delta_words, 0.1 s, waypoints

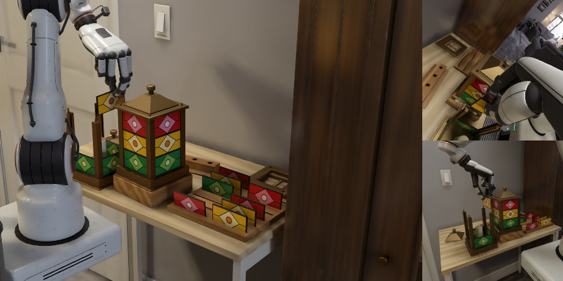R -266 566 1775, 5 100 -4, 78 -6 -62, 0, tips 21 56 176, 34 76 178, 8 77 178, -14 60 80, -31 60 72. Base. Camera 850, 1 38 93, 100 -1 0

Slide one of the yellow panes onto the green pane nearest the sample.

R down 10t502518494i498491497m500491496r500500500l501500500 B500500500
